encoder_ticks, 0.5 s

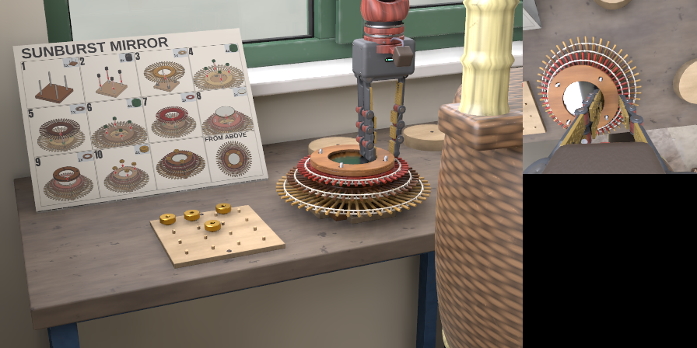R joints -11 14 47 102 0 17 11, 455 88 99, 0 0 -100, 1 -100 0, 34. Torso joints 320. Camera -647 569 474, 92 -23 -33, -25 -97 -3
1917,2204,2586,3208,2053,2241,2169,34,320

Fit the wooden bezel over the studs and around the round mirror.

1917,2208,2587,3205,2049,2239,2177,49,320
